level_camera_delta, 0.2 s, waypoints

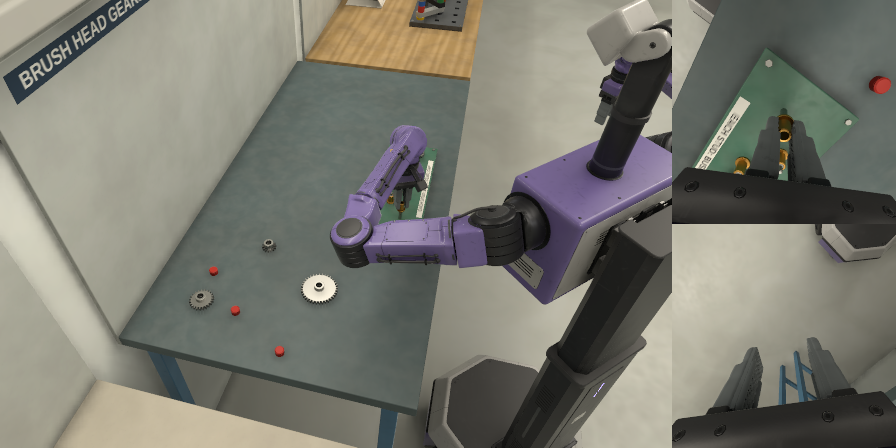R 798 882 1320, 0 100 0, -82 0 -57, 50. L 170 985 1060, 0 100 0, -98 0 -18, 15. Base. Camera 1063, -1 71 70, 100 1 0

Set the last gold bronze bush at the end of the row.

R500500500 L500506500500500500485 B500500500
